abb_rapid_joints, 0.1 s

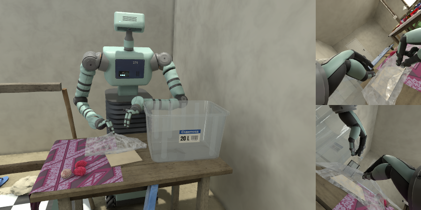R joints -7 19 -21 108 11 17 -2, 437 -137 681, 76 38 -53, 53 10 84, 0, tips 12 36 105, 14 45 106, 5 38 53. L joints 44 25 -71 113 -14 -76 103, 458 -65 723, 53 -32 -79, -75 26 -61, 8, tips 12 -29 104, 19 -51 106, 4 -48 105. Torso joints 142. Camera 1529 -192 1109, -93 26 -24, 26 97 2
T_ROB_R: MoveAbsJ [-7.4,19.0,-20.6,108.5,10.7,16.8,-2.3], vmax, fine, tool0;
T_ROB_R: g_MoveTo 0.0;
T_ROB_R: Set_thumb [11.6,35.9,105.4];
T_ROB_R: Set_index [13.8,44.8,105.9];
T_ROB_R: Set_middle [5.4,37.7,52.9];
T_ROB_L: MoveAbsJ [44.4,24.9,-70.7,112.6,-14.3,-75.7,103.0], vmax, fine, tool0;
T_ROB_L: g_MoveTo 8.4;
T_ROB_L: Set_thumb [11.7,-28.7,104.0];
T_ROB_L: Set_index [18.7,-51.0,105.7];
T_ROB_L: Set_middle [3.5,-48.5,104.8];
Set_torso [141.6];

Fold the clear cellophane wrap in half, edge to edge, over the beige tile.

T_ROB_R: MoveAbsJ [-7.1,19.4,-19.8,111.5,13.3,10.9,0.1], vmax, fine, tool0;
T_ROB_R: g_MoveTo 0.4;
T_ROB_R: Set_thumb [14.2,50.8,99.8];
T_ROB_R: Set_index [16.8,29.4,99.8];
T_ROB_R: Set_middle [5.4,37.7,52.8];
T_ROB_L: MoveAbsJ [46.5,26.8,-73.8,117.0,-10.0,-79.4,95.9], vmax, fine, tool0;
T_ROB_L: g_MoveTo 13.8;
T_ROB_L: Set_thumb [12.4,-26.0,104.0];
T_ROB_L: Set_index [17.8,-52.3,105.0];
T_ROB_L: Set_middle [3.5,-52.0,104.7];
